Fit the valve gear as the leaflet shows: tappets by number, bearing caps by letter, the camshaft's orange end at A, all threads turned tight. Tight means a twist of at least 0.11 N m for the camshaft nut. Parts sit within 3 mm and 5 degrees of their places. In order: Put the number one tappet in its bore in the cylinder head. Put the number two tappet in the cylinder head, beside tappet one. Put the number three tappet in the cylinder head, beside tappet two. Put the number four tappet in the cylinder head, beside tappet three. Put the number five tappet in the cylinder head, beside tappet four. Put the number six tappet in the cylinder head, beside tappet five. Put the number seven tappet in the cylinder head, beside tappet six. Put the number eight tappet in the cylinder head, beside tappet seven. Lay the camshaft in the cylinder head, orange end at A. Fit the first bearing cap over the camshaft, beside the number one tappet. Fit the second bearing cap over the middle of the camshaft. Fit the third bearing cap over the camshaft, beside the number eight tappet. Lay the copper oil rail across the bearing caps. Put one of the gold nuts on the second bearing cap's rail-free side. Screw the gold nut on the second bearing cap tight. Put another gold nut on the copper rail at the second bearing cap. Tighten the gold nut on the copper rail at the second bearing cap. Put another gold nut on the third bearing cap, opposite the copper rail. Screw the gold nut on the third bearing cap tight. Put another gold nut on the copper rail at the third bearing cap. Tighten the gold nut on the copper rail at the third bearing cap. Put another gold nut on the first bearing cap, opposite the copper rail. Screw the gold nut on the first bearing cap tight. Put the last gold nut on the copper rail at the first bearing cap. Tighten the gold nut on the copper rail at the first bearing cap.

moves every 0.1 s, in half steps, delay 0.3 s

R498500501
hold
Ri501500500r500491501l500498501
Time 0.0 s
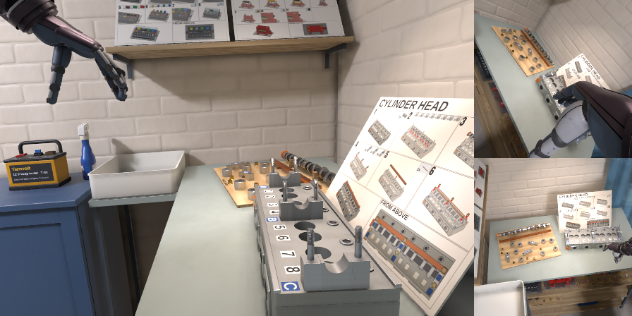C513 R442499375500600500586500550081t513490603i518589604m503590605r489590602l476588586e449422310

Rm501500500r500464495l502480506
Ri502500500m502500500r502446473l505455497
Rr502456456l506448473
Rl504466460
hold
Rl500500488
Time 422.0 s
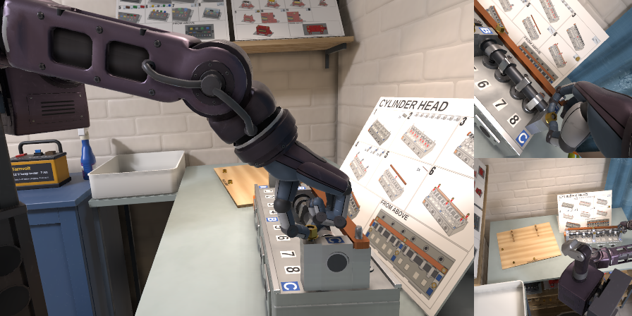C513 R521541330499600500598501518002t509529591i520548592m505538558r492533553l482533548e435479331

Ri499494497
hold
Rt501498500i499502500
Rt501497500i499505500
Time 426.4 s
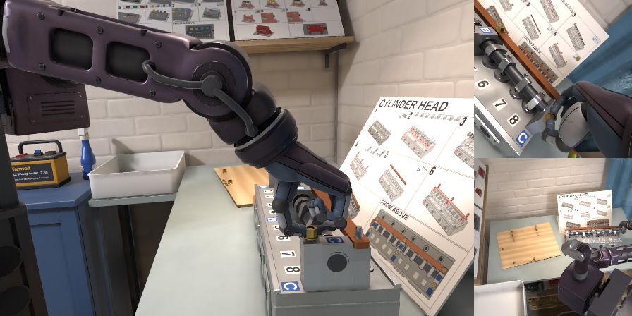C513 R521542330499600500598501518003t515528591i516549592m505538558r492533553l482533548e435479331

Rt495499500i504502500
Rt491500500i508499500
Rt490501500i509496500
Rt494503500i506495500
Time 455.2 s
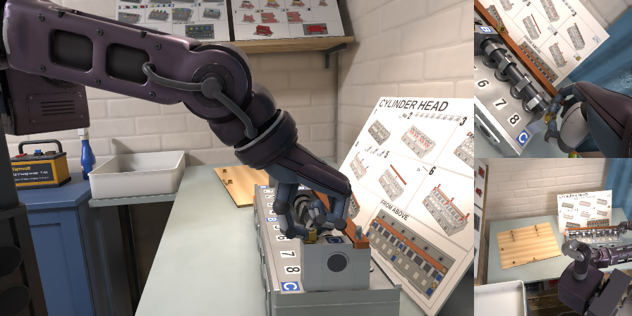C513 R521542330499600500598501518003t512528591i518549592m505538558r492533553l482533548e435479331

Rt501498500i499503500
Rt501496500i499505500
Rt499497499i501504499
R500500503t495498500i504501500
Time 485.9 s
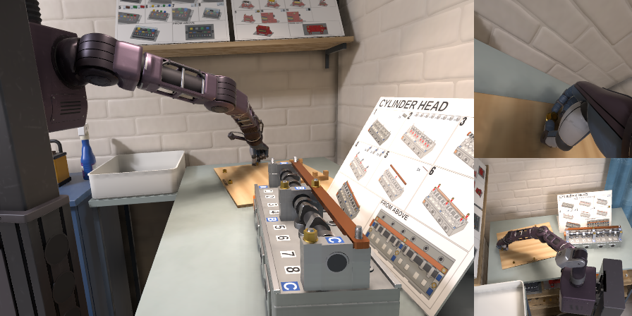C513 R515573549500600500536500593006t514526591i515552592m505536562r492534556l482533550e488501469

Rt501503498i501497498m500500499r500500499l501500499
Rt501506497i501496497m500500497r500500497l501500498
Rt501507497i501495497
R497490497t501507498i501493497m500500497l501500498
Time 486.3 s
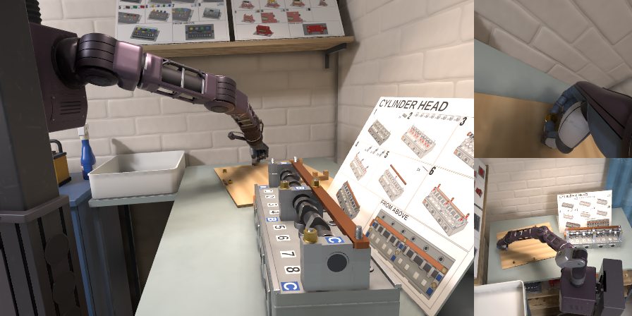C513 R515572549500600500536500593005t514525591i515549592m505536562r492534556l482533550e488501469

R499474493m500500497r500500498l501500498
R504464476500502500500r500500498
R511462450500506500500m500500497r500500498l500500498
R519464422500510500500r500500498l500500498
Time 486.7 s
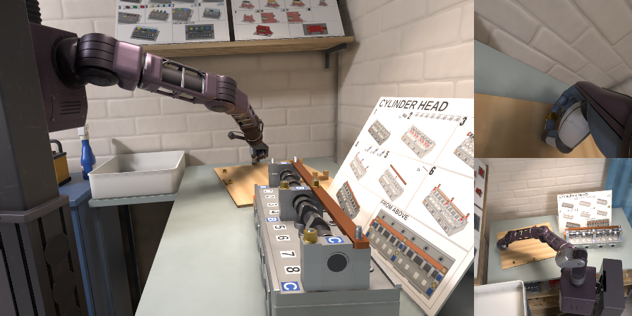C513 R515571549500600500536500593003t515527590i515548591m506536559r492534553l483533548e488501468

R524464406500512500500e543458408
R526466396500512500500m500500498r500500498l500500498
R526466393498512501500
R528466395498512501500
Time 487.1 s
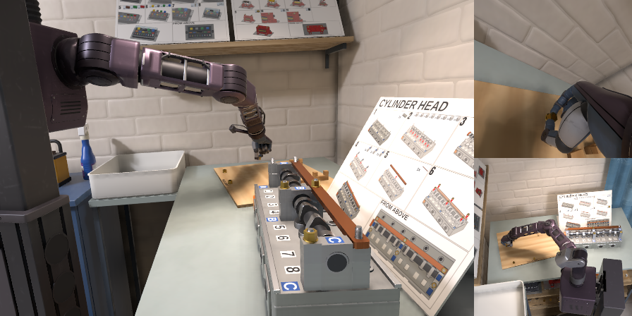C513 R519564537500600500540500592003t515527590i515548592m506536555r492534550l483533545e495495457

R528468395498512501500m500501499r500501499l500501499
R529468393498512501500
R529466393500514500500
R528466395500514500500
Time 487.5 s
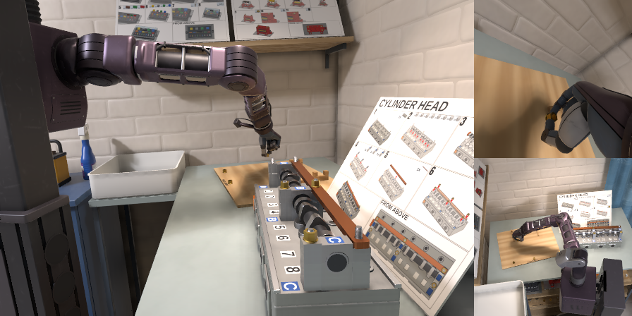C513 R525557516501600500548500588003t515527590i515548592m506536554r492534549l482533544e502487437

R529468396498512501500r499501499l500501500
R529468396498512501500
R527468398500512500500e477474421
R528468395500512500500
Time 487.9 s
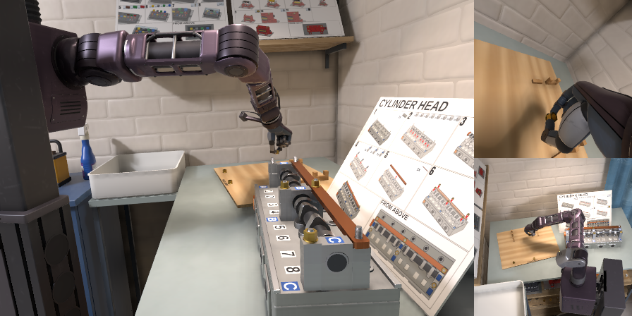C513 R531551494501600500556499583004t515527590i515548592m506537553r492534548l482534543e501480418

R529468396500512503500
R529468396498514501500
R529466399500514500500
R527468400500512500500
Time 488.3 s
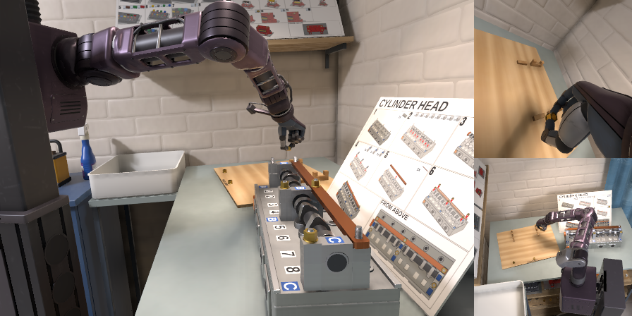C513 R537544472500600500563500577004t515527590i515548592m506537553r491535548l482535543e496474401

R525470404500512500500e465488451
R524474413498510501500e467496457
R522476425498510501500e474504465
R518478436500508500500
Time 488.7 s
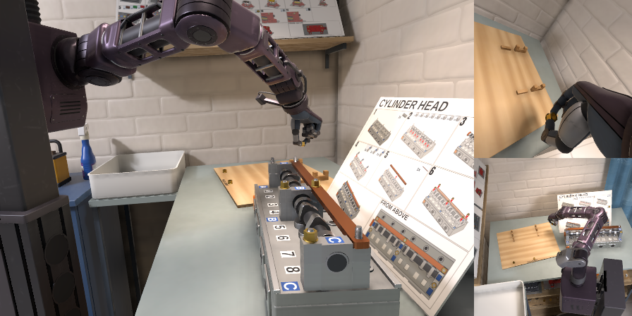C513 R544537451500600501570500571003t515527590i515548592m506537553r491535548l482535543e489467388

R514482447499506498500
R510486458497506500500
R507490471
R505494481500502500500
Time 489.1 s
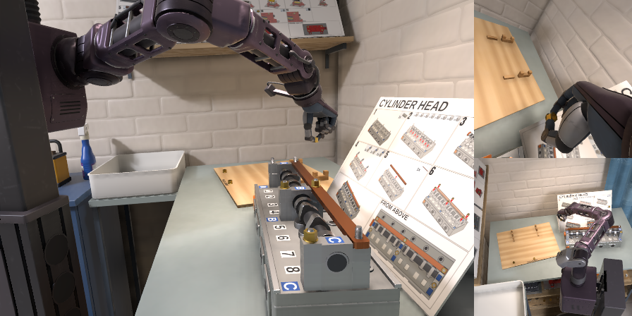C513 R548533436500600501575500567003t515527590i515548592m506537553r491535548l482535543e483467380

hold
hold
R498498504
hold
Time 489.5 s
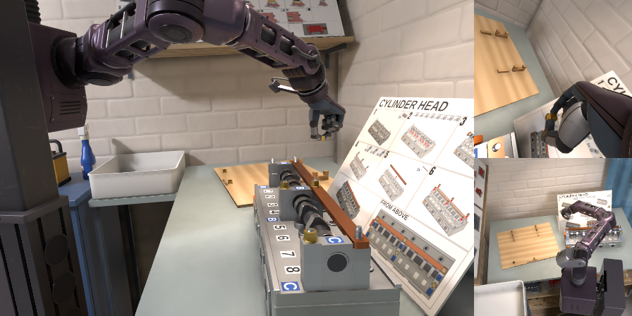C513 R550531429500600500576500565004t515527590i515548592m506537553r491535548l482535543e480468377

hold
hold
R498500504
R498500507
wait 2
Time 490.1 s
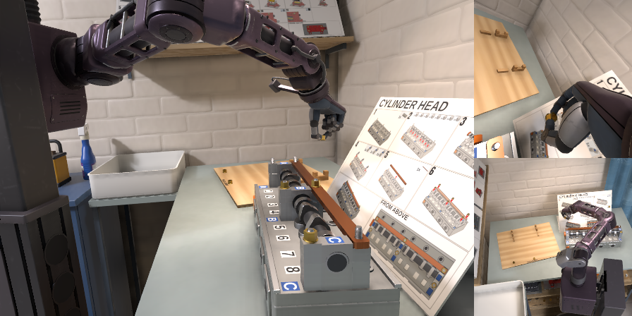C513 R550531429500600500576500565004t515527590i515548592m506537553r491535548l482535543e480468377

hold
B500500497
B498499488
B495497474
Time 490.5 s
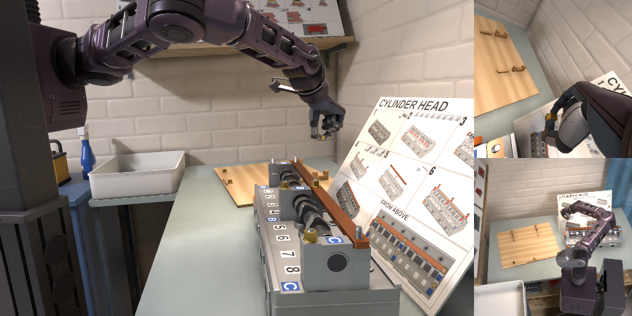C513 R550531430500600500576500565004t515527590i515548592m506537553r491535548l482535543e481468377

B492496459
B490495447
B489494438
B488494432
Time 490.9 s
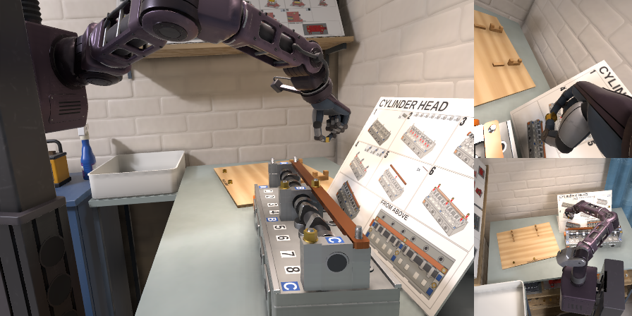C513 R551531420500600500580500561004t515527590i515548592m506537553r491535548l482535543e479468372

B487494429
B487494429
B488494432
B489495438
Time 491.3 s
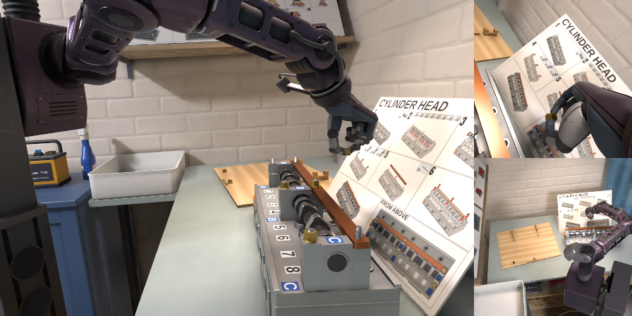C513 R549531381500600500590500544004t515527590i515548592m506537553r491535548l482535543e470468350

B490495448
B493496460
B495497473
B498499487
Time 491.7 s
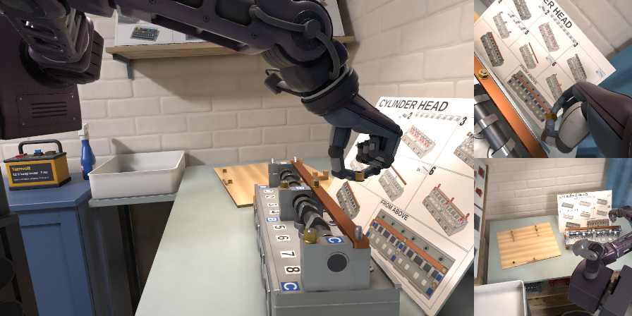C513 R539531343500600501597500525004t515527590i515548592m506537553r491535548l482535543e455468328

hold
hold
hold
hold
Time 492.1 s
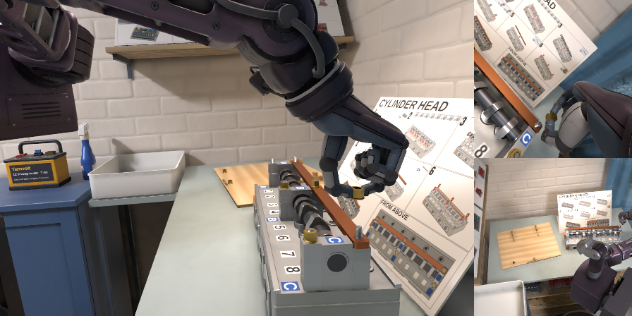C513 R534531331500600501598500519004t515527590i515548592m506537553r491535548l482535543e448468319

R500508497499500496500
R503518495498500491500
R503526497
R501528502
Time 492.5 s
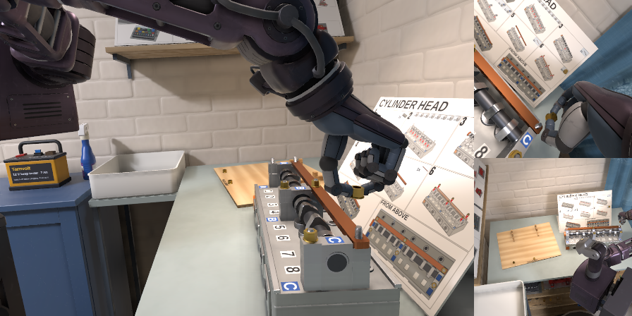C513 R534531331500600500598500519004t515527590i515548592m506537553r491535548l482535543e448468319

R500520503
R500512503
hold
R498502504
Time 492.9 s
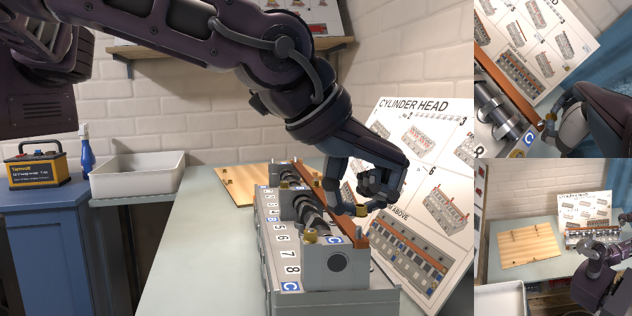C513 R535537330504600500598497519004t515527590i515548592m506537553r491535548l482535543e448470319

hold
hold
R500498503
R500498503500500497500
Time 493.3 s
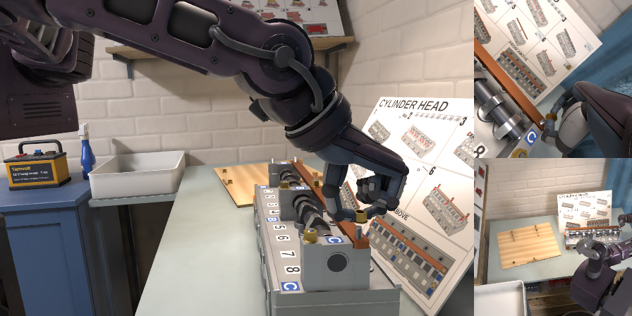C513 R535538330504600500598496519004t515527590i515548592m506537553r491535548l482535543e449470319

R501500504501502494500i501493496r500501499
R499506506501502494500
R498508504
R500510503
R500512503
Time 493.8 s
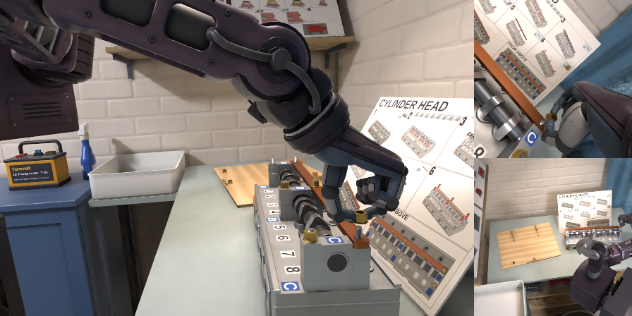C513 R535538330506600500598494518004t515527590i515548592m506537553r491536547l482535543e448470319

R501512504
R498510504
hold
hold
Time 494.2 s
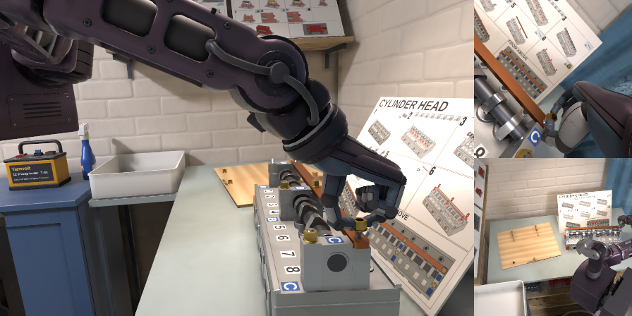C513 R535541330507600500598493518004t515527590i515548592m506537553r491536547l482535543e449471319

Rt500505498i501494496
Rt500502499i501497498
Rt500499500i500501500
Rt500497500i500503500
Rt500495501i499505500
Rt500494501i499507500m500499503r500500501l500499502
Rt500498500i499505500m500499506r500500503l500499503
